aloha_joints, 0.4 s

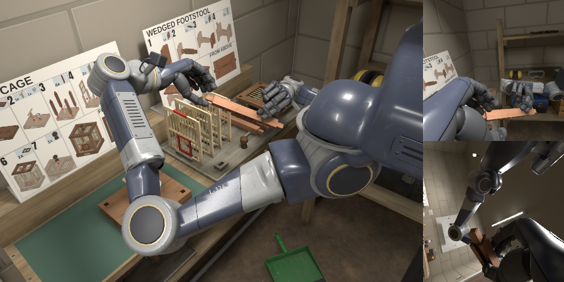R joints 43 24 -55 89 128 -89 -120, 379 1 252, 14 97 -17, -64 23 74, 17, tips 15 31 124, 23 63 125, 6 63 125, -10 40 59, -21 38 54. L joints 49 73 -55 80 128 -92 -21, 438 135 357, -43 -50 -75, -39 86 -34, 35, tips 15 -22 124, 21 -72 126, 4 -72 126, -13 -72 122, -28 -74 109. Torso joints 631. Base. Camera -68 610 751, 58 -54 -61, -72 -70 -5
[0.862, 1.281, -0.967, 1.396, 2.241, -1.598, -0.371, 0.36, 0.015, -0.022, 0.124, 0.021, -0.072, 0.126, 0.004, -0.072, 0.126, -0.013, -0.072, 0.122, -0.028, -0.074, 0.109, 0.756, 0.422, -0.952, 1.550, 2.232, -1.554, -2.102, 0.17, 0.015, 0.031, 0.124, 0.023, 0.063, 0.125, 0.006, 0.063, 0.125, -0.010, 0.040, 0.059, -0.021, 0.038, 0.054, 0.631, 0.000, 0.000, 0.000]

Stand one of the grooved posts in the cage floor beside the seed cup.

[0.866, 1.278, -0.966, 1.399, 2.240, -1.596, -0.372, 0.36, 0.015, -0.022, 0.124, 0.021, -0.072, 0.126, 0.004, -0.072, 0.126, -0.013, -0.072, 0.122, -0.028, -0.075, 0.109, 0.476, 0.450, -0.920, 1.344, 2.450, -1.634, -2.360, 0.01, 0.017, 0.046, 0.120, 0.022, 0.055, 0.123, 0.006, 0.055, 0.122, -0.010, 0.040, 0.059, -0.020, 0.038, 0.054, 0.631, 0.000, 0.000, 0.000]
